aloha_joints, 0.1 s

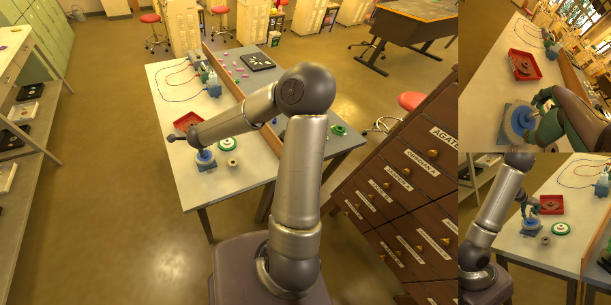R joints 7 39 44 108 -90 42 103, 541 187 98, 0 0 -100, 99 -13 0, 51, tips 15 13 124, 23 79 125, 6 80 125, -10 40 64, -22 39 59. Torso joints 615. Camera 17 144 734, 61 -8 -79, -13 -99 0
[0.124, 0.680, 0.760, 1.891, -1.566, 0.731, 1.789, 0.53, 0.015, 0.013, 0.124, 0.023, 0.079, 0.125, 0.006, 0.080, 0.125, -0.010, 0.040, 0.064, -0.022, 0.039, 0.059, 0.615]

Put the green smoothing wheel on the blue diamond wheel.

[0.210, 0.584, 0.856, 1.855, -1.371, 0.767, 1.590, 0.53, 0.015, 0.014, 0.124, 0.023, 0.080, 0.125, 0.006, 0.079, 0.125, -0.010, 0.040, 0.066, -0.021, 0.039, 0.059, 0.615]
